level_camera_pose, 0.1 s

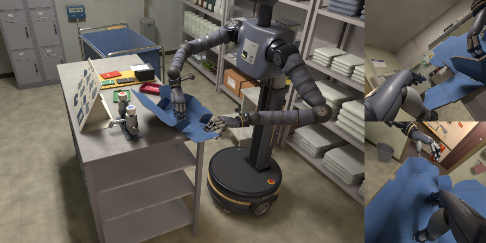R 9 882 1439, -1 100 0, 26 0 -97, 82, tips 15 -1 124, 21 95 125, 3 96 124, -13 96 122, -28 96 106. L 162 856 1216, -70 67 -23, 63 74 22, 83, tips 15 3 124, 21 -95 127, 4 -95 125, -13 -96 122, -28 -97 106. Base. Camera 1748, 1 55 84, 100 -2 0
R502720610499600500526500403082t500500500i500500500m500500500r500500500l500500500 L541714554430567477563574522083t500500500i500500500m500500500r500500500l500500500 B500500500

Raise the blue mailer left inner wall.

R502723611500600500526500403082t499500500i500499501m500500501l500501500 L538704556431569477565573522083t499499500i500496499m500499500r500499500
